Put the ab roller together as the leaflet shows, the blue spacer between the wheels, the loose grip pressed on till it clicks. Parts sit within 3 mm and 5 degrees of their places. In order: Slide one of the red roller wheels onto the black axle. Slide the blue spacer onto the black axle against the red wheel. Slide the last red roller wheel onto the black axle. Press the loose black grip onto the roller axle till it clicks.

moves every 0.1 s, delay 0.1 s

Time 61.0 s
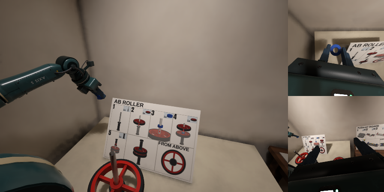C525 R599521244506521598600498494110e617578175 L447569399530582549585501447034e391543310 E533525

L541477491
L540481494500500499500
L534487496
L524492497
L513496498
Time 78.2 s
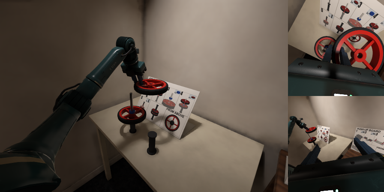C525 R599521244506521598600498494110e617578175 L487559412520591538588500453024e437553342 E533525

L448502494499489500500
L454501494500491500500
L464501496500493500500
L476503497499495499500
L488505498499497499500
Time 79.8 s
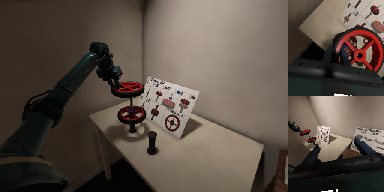C525 R599521244506521598600498494110e617578175 L462565414513591540595500470024e424556337 E533525

L505507515
L503509507
L501510502
L500512500
L500516499
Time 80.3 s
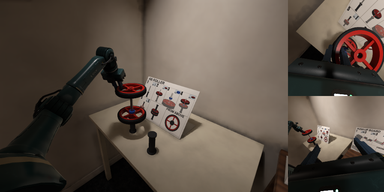C525 R599521244506521598600498494110e617578175 L465570420513591540595500470024e429556339 E533525

L500522499
L500529500
L500533500
L500534500
L500532500e495515494
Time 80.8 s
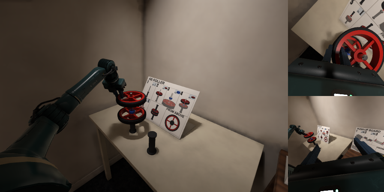C525 R599521244506521598600498494110e617578175 L465586420513591540595500470024e424564336 E533525

L500526500e498513496
L500519500
L500513500
L500510499
L500505499
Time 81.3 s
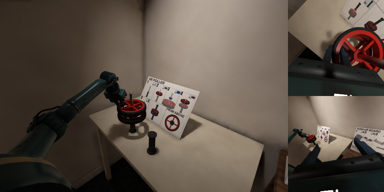C525 R599521244506521598600498494110e617578175 L465597420513591540595500470024e423568335 E533525

hold
hold
L500499500500500500518
hold
hold
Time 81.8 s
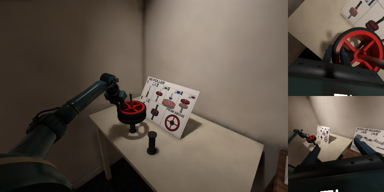C525 R599521244506521598600498494110e617578175 L465598420513591540595500470034e423568334 E533525

hold
L500499500
L500488499
L500476497500500500503
L498467492501501500500
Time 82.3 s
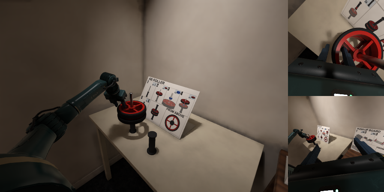C525 R599521244506521598600498494110e617578175 L465597420513591540595500470042e423568334 E533525

L497464487501503500509
L496461478501505499500
L496461470502507498509
L497463465502508498500
L503469462502509499505
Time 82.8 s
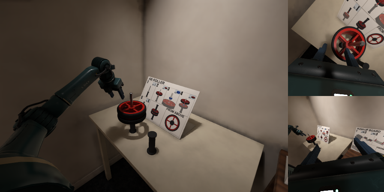C525 R599521244506521598600498494110e617578175 L463574409518589542593499462061e414560331 E533525

L515487460503510498500
L526505460503511497500
L533519464502512498500
L535528469502511498500
L535533474502510498500
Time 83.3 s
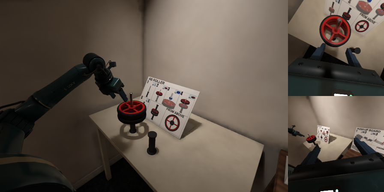C525 R599521244506521598600498494110e617578175 L475574389529586543583500445066e404560324 E533525

L535535476502509498500
L535536478502508498500
L534535478502508498500
L533534478502508498500
L531533480502507498500
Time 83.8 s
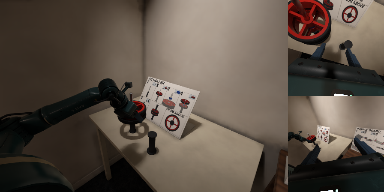C525 R599521244506521598600498494110e617578175 L493593376538583541573500432066e407568324 E533525

L525529484502506499500
L517523489501504499500
L509520494
L504518497500501500500
L501510499
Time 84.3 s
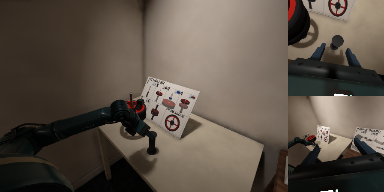C525 R599521244506521598600498494110e617578175 L503606370543581540568500427066e410574324 E533525

hold
L500500500
hold
L501502501
L503511503
L506522505
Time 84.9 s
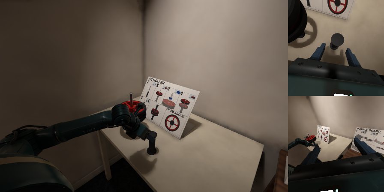C525 R599521244506521598600498494110e617578175 L504608369543581540568500426066e410575323 E533525

L508526507
L509526508
L508522508
L508517508
L509514508
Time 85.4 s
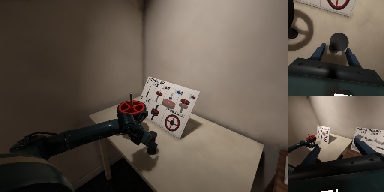C525 R599521244506521598600498494110e617578175 L508622374543581540568500426066e416583323 E533525

L509512508
L505507505
L502503501
L500500500
L500500500500500500460
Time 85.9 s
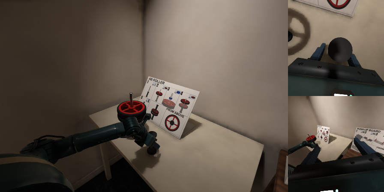C525 R599521244506521598600498494110e617578175 L512626376543581540568500426066e419586324 E533525

L499500500500500500460
L500500500500500500460
L500500500500500500460
L500500500500500500460
L500500500500500500467
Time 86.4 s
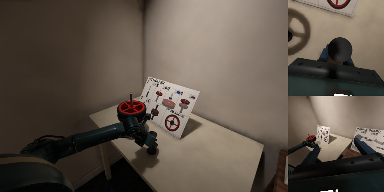C525 R599521244506521598600498494110e617578175 L511626376543581540568500426033e419586324 E533525

L500498500
L499490500
L499480501
L498473504
L496470507
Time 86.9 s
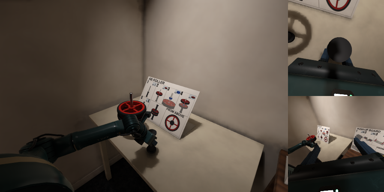C525 R599521244506521598600498494110e617578175 L511622376543581540568500426032e419584325 E533525

L495473507
L496480505
L498489503
hold
hold
